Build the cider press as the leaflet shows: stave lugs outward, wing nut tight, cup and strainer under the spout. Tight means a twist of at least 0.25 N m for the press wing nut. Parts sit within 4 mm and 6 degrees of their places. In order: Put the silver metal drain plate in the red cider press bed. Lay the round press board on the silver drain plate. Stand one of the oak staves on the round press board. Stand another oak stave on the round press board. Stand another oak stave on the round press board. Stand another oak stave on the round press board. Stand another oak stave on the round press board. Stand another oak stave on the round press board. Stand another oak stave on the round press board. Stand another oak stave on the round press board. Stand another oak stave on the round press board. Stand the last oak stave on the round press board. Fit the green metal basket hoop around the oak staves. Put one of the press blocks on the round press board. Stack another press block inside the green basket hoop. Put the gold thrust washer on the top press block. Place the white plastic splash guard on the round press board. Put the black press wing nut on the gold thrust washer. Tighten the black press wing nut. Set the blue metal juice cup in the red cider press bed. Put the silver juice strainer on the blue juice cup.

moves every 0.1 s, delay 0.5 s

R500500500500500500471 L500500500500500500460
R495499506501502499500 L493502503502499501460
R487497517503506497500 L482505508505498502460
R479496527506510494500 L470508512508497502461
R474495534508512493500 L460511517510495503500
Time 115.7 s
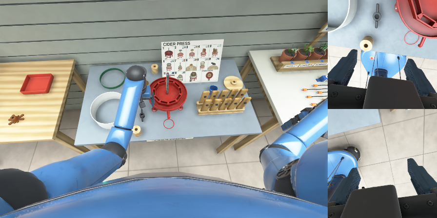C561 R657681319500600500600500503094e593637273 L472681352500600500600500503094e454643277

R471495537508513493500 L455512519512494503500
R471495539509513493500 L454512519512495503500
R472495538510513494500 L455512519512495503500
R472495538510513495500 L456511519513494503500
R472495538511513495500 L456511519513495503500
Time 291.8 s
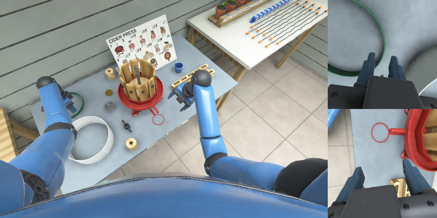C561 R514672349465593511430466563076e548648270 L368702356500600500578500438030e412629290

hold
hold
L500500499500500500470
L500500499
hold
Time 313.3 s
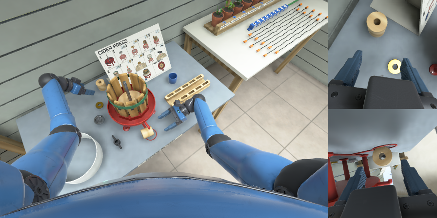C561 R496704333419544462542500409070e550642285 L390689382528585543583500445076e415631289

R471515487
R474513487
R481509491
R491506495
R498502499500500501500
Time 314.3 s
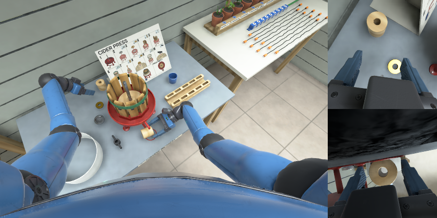C561 R482712327419544461543500410070e544641285 L390689382528585543583500445076e415631289

R500499500500500500460
R500499500500500500490
R500500500500500500490
R500500500500500500490
hold
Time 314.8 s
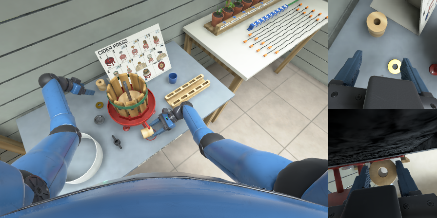C561 R481712327419543461543500410049e544641285 L390689382528585543583500445076e415631289

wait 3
R510494499
R521489498
R530489496
R535490495501500500500
R534487499506499500500
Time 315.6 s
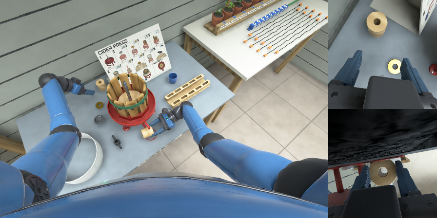C561 R481712327419543461543500410049e544641285 L390689382528585543583500445076e415631289

R530484504512497500500
R525482508515496500500
R520481511517496500500
R518481512517496499500
R518482512517496499500
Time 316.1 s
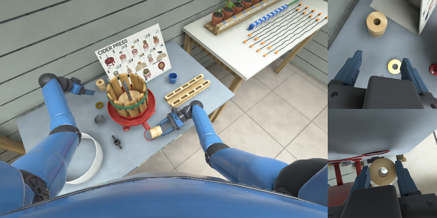C561 R497706326419545463543504410049e550646275 L390689382528585543583500445076e415631289

R518482511517496499500
R518481512517496498500
R517481512517495498500
R516481511517495498500
R514479512516495498500
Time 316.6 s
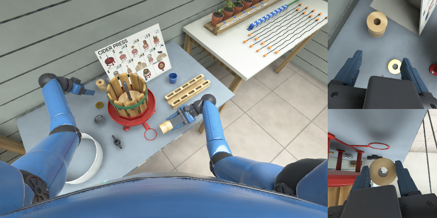C561 R509696331422557473550530419049e553648269 L390689382529585543583500445076e415631289

R512478513516495497500
R509477513517494497500
R506476513516494497500
R502475514516494496500
R499474514516493496500
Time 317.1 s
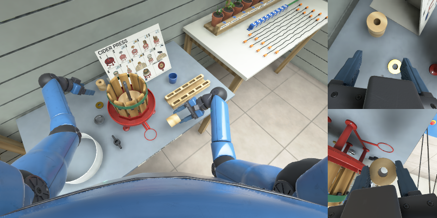C561 R518685338426566487558552437049e555649266 L390689382528585543583500445076e415631289

R495472514516493496500
R491469514516493496500
R486467514516493495500
R482466515515493495500
R476464516515493495500
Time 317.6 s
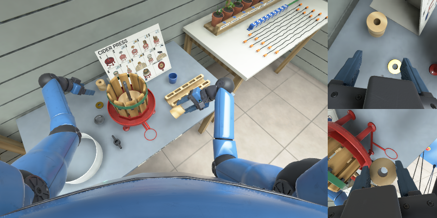C561 R521674345432573499567562460049e555648267 L390689382528585543583500445076e415631289

R470463516515492494500
R467464514515492494500
R465465512514492493500
R464468509514492492500
R464471507513491492500
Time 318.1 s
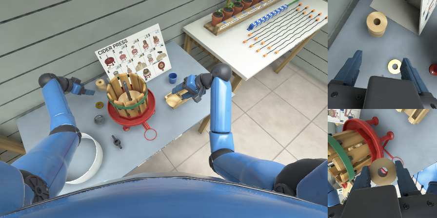C561 R512654354439578514577563492049e551646275 L390689382528585543583500445076e415631289

R464474505512491492500
R464476503512491491500
R463479501512491490500
R463481500511491489500
R463484498510490488500
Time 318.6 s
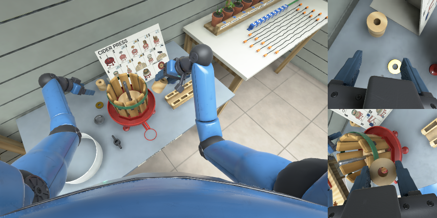C561 R493636360447581526585549520049e541640286 L390689382528585543583500445076e415631289

R463485496510490488500
R462487495509490488500
R464491494508491488500
R471501494507492491500
R480509495505494494500
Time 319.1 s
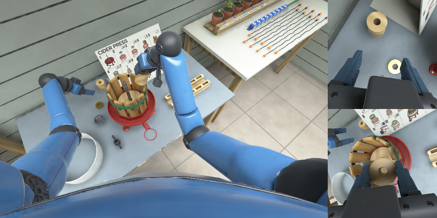C561 R473625361458584535586525544049e525633292 L390689382528585543583500445076e415631289

R491508498502497497500
R498503499
hold
hold
R500507500
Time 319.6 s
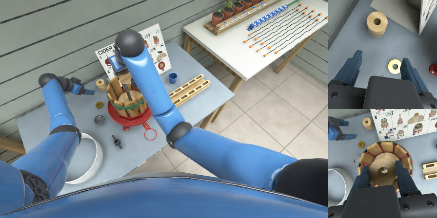C561 R456624358469586541581501559049e513628290 L390689382528585543583500445076e415631289

R500516499
R500527499
R500535499
R501541499
R501543500
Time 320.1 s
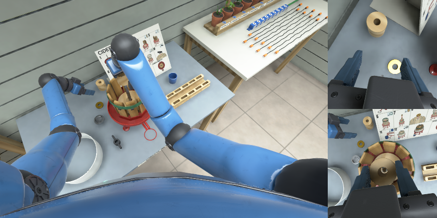C561 R455626358469586541580501560049e513629289 L390689382528585543583500445076e415631289

R500545500
R500544499
R500537499
R501527499
R501515499
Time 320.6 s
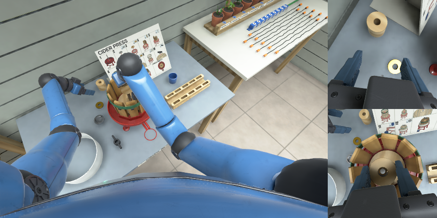C561 R455646358469586541580501560049e519636282 L390689382528585543583500445076e415631289

hold
R500500499500500499500
hold
hold
R501500500500500500517
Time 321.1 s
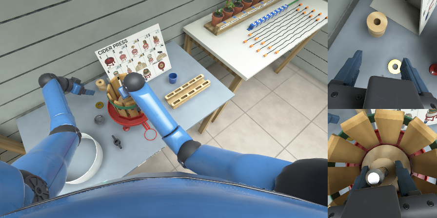C561 R455664358469586541580501560049e523640277 L390689382528585543583500445076e415631289

hold
hold
hold
R500499500
hold
hold
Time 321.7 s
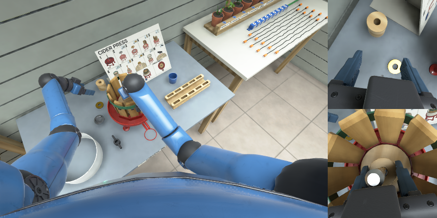C561 R455664358469586542580500560049e523640277 L390689382528585543583500445076e415631289

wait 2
R504487494 L508500496
R509474488 L516500492
R511462487500501501500 L513501493499500500500
R509454491500502501500
R502452506501504502500
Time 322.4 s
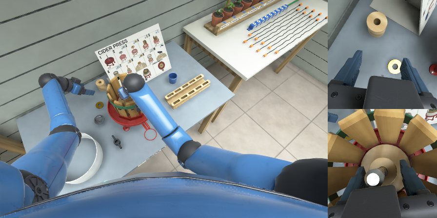C561 R455664358470586541580500560066e523640277 L390689382528585543583500445076e415631289

R497455520501507503514
R512463524501510503500
R533472520502513502500
R548482513503513502500
R553489507503512502500
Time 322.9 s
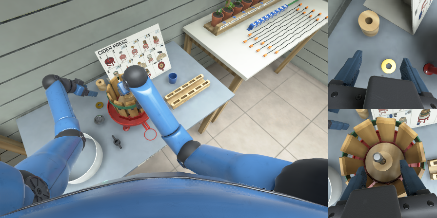C561 R458643355469585543582501557066e520638280 L394689380528586543583500445076e418634286

R555494503503512502500
R555497502503512501500
R554500502502511501500
R554501501501510501500
R555504501501510501500
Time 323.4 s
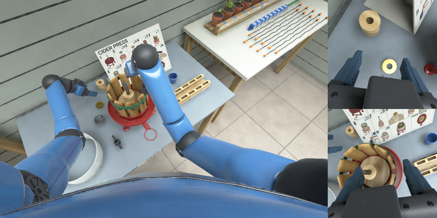C561 R476629364476581553592503538080e524636285 L394690380529586543583500445076e418634286

R555508501501510501500
R554511501499510501500
R553513502498509501500
R552516502498509501500
R551518502497509500500
